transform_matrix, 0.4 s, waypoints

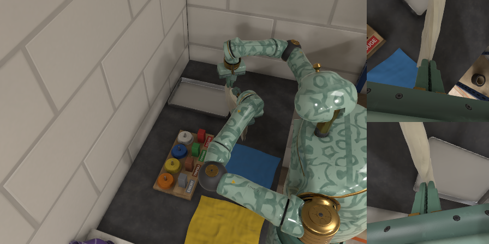R 448 -392 963, 4 -8 -100, 89 45 0, 2. L 352 -204 964, 7 -43 -90, -89 -44 14, 2. Base. Camera 310 679 1987, 21 -61 -77, -96 -26 -5
right matrix: -0.449 0.893 0.040 0.448 0.889 0.451 -0.083 -0.392 -0.092 -0.002 -0.996 0.963; gripper: 0.002
left matrix: 0.458 -0.886 0.070 0.352 -0.789 -0.442 -0.428 -0.204 0.410 0.141 -0.901 0.964; gripper: 0.002
base: 0.000 0.000 0.000

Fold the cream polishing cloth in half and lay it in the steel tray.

right matrix: -0.639 0.763 0.097 0.502 0.755 0.647 -0.109 -0.366 -0.146 0.003 -0.989 0.965; gripper: 0.000
left matrix: 0.650 -0.750 0.121 0.366 -0.641 -0.627 -0.442 -0.205 0.408 0.210 -0.889 0.966; gripper: 0.000
base: 0.001 0.000 0.000
